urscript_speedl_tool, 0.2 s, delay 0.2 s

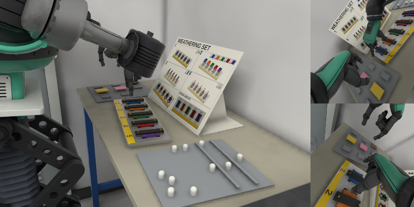R -104 342 1074, 0 100 0, -25 0 97, 66, tips 18 -7 124, 15 104 124, 7 43 74, -10 40 66, -21 39 59. L -194 258 1177, 0 100 0, -99 0 10, 35, tips 15 -12 124, 15 -81 126, 7 -43 74, -10 -40 66, -21 -39 60. Base. Camera 413, 0 35 94, 100 0 0

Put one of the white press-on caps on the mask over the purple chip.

speedl(in_tool([-0.005, -0.032, -0.012, 0.00, 0.00, 0.00]), a=5) # right
rq_move(72) # right
set_thumb([0.000, 0.009, 0.001]) # right
set_index([0.000, -0.018, 0.003]) # right
set_middle([0.000, 0.000, 0.000]) # right
set_ring([0.000, 0.000, 0.000]) # right
set_little([0.000, 0.000, 0.000]) # right
speedl(in_tool([0.000, 0.000, 0.000, 0.00, 0.00, 0.00]), a=5) # left
rq_move(161) # left
set_thumb([0.000, 0.000, 0.000]) # left
set_index([0.000, 0.000, 0.000]) # left
set_middle([0.000, 0.000, 0.000]) # left
set_ring([0.000, 0.000, 0.000]) # left
set_little([0.000, 0.000, 0.000]) # left
set_base([0.000, 0.000, 0.00])
